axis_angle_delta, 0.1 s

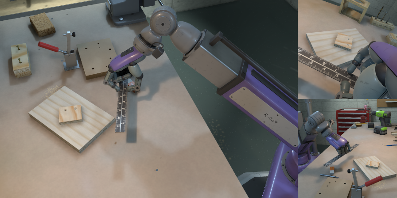R 611 175 71, -14 26 -95, 90 44 -1, 2, tips 18 31 104, 18 64 105, 7 32 70, -8 28 65, -17 31 57. Camera 248 736 761, 30 -61 -74, -89 -45 0

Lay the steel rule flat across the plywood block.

position: 4.1 3.5 -0.3; rotation: -0.03 -0.07 -1.00 9.0; gripper: 0.0; thumb: 0.0 0.9 -0.5; index: 0.2 -1.0 -0.5; middle: 0.0 0.0 0.0; ring: 0.0 0.0 -0.1; little: 0.0 0.0 0.1
